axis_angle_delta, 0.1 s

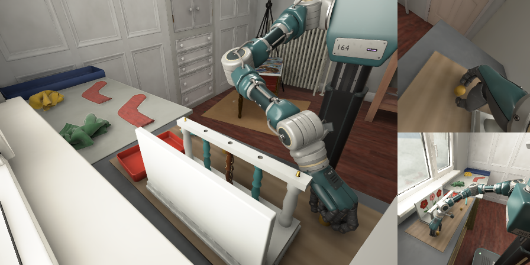R 539 128 32, 1 0 -100, 19 98 1, 37, tips 15 20 124, 24 73 126, 6 72 125, -10 41 60, -22 40 55. Base. Camera 952 134 484, -59 -59 -55, -68 73 -5

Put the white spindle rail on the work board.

position: 0.0 0.0 0.0; gripper: 3.8; thumb: 0.0 0.0 0.0; index: 0.0 0.0 0.0; middle: 0.0 0.1 0.1; ring: 0.0 -0.1 0.5; little: 0.1 0.0 0.5
base: 0.0 0.0 0.0
